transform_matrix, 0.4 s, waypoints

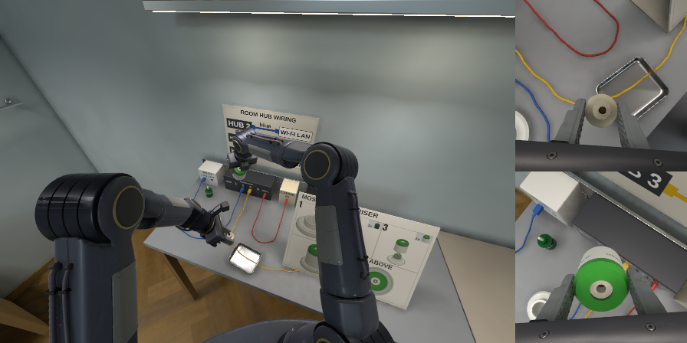R 695 -109 224, 44 6 -90, 10 -99 -2, 59. L 461 -15 104, 5 -48 -88, -99 -11 0, 36. Base. Camera 56 -22 769, 73 -19 -66, -25 -97 0
right matrix: 0.894 0.103 0.435 0.695 0.085 -0.995 0.059 -0.109 0.439 -0.016 -0.898 0.224; gripper: 0.059
left matrix: 0.090 -0.994 0.054 0.461 -0.871 -0.105 -0.480 -0.015 0.483 -0.004 -0.876 0.104; gripper: 0.036
base: 0.000 0.000 0.000

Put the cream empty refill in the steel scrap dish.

right matrix: 0.894 0.103 0.436 0.695 0.085 -0.995 0.059 -0.109 0.439 -0.016 -0.898 0.225; gripper: 0.050
left matrix: -0.042 -0.999 -0.024 0.394 -0.867 0.048 -0.496 -0.046 0.496 0.000 -0.868 0.081; gripper: 0.026
